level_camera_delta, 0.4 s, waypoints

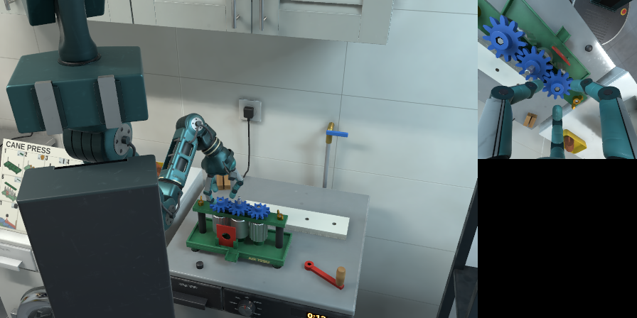R -70 883 1191, 1 100 1, -100 1 5, 51, tips 0 -35 152, 29 17 152, -29 17 152. Base. Camera 1929, -1 54 84, 100 2 0

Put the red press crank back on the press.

R565465472499495500514t500494500i505503500m493504500 B500500500
